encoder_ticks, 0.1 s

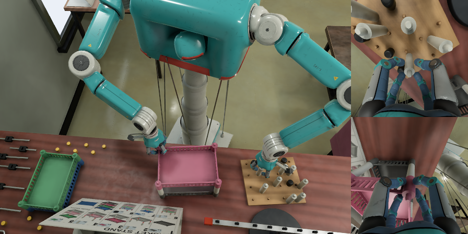R joints 69 19 -88 84 71 -63 -79, 400 6 148, 1 16 -99, -95 32 4, 23, tips 0 -18 122, 18 0 122, 0 19 123, -19 0 122. L joints 36 78 -85 110 -122 47 84, 281 422 83, 0 0 -100, 86 51 0, 31, tips 0 23 123, 22 0 123, 0 -22 123, -22 0 123. Torso joints 603. Base. Camera 788 326 1168, -46 -27 -85, -42 91 -6
2828,2259,1043,3001,2860,1336,1146,23,0,-18,122,18,0,122,0,19,123,-19,0,122,2458,2930,1076,3304,660,2584,3009,31,0,23,123,22,0,123,0,-22,123,-22,0,123,603,0,0,2048

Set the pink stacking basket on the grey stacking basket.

2827,2259,1043,3000,2859,1337,1146,34,0,-24,123,24,0,123,0,24,123,-24,0,122,2457,2928,1076,3302,657,2583,3012,31,0,23,123,22,0,123,0,-21,123,-23,0,123,603,0,0,2048
